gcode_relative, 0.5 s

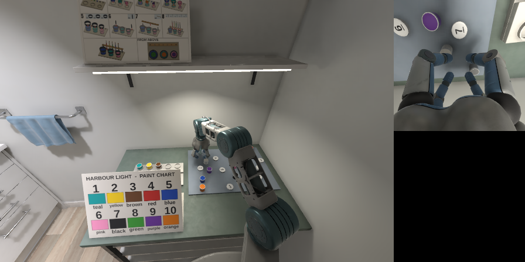R 699 124 889, 15 -2 -99, 75 66 10, 47, tips 0 -33 157, 33 0 158, 0 33 158, -33 0 157. Base. Camera 28 162 1566, 81 -1 -59, -2 -100 0

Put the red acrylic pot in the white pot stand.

G91 G1 X29.2 Y-119.0 Z-3.0 A-0.2 B-3.4 C-3.8 S47.7
